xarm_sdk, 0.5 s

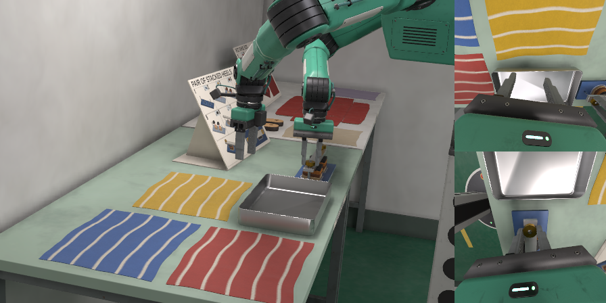R 314 78 82, 0 -1 -100, 96 27 -1, 27. L 421 334 150, 0 0 -100, -8 -100 0, 61. Base. Camera -164 1933 614, 36 -90 -26, -92 -38 6
right.set_servo_cartesian([314.0, 77.9, 81.9, -179.6, 0.4, 105.4])
right.set_gripper_position(209)
left.set_servo_cartesian([421.1, 334.0, 150.0, 179.8, 0.0, -4.5])
left.set_gripper_position(468)
base.move(0.0, 0.0, 0.0)

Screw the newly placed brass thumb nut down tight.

right.set_servo_cartesian([313.6, 79.7, 80.1, -179.9, 0.4, 44.9])
right.set_gripper_position(93)
left.set_servo_cartesian([421.4, 334.3, 149.8, 179.8, 0.1, -4.5])
